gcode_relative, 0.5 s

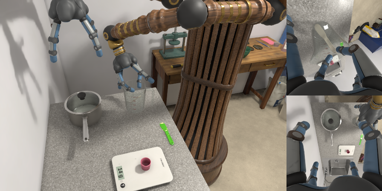R 700 -363 426, 0 0 -100, 0 100 0, 195, tips 0 -110 179, 109 0 179, 0 109 179, -109 0 179. L 484 -239 141, 14 54 -83, -97 26 0, 24, tips 0 22 179, 145 0 159, 0 -22 179, -143 0 160. Camera 1223 228 783, -68 -39 -62, -50 87 0

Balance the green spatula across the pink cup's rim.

T2 G91 G1 X-0.9 Y-0.7 Z75.2 A0.0 B0.0 C0.0 S24.4
T2 M100 (ring) -0.8 0.0 -1.0
